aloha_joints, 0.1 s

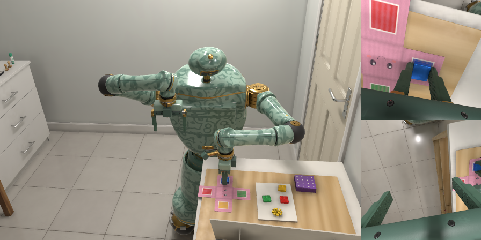R joints 147 37 -93 108 -97 123 -150, 452 -144 237, 0 0 -100, 0 100 0, 110. L joints 106 27 -83 105 -132 118 -55, 516 82 22, 0 0 -100, -100 6 0, 29. Torso joints 143. Base. Camera 1632 53 1005, -85 -11 -52, -9 99 -5
[1.843, 0.469, -1.456, 1.838, -2.297, 2.054, -0.960, 0.26, 2.573, 0.644, -1.624, 1.884, -1.699, 2.151, -2.612, 1.00, 0.143, 0.000, 0.000, 0.000]

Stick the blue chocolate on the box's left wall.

[1.841, 0.471, -1.459, 1.842, -2.298, 2.052, -0.957, 0.19, 2.574, 0.642, -1.625, 1.881, -1.699, 2.153, -2.614, 1.00, 0.142, 0.000, 0.000, 0.000]
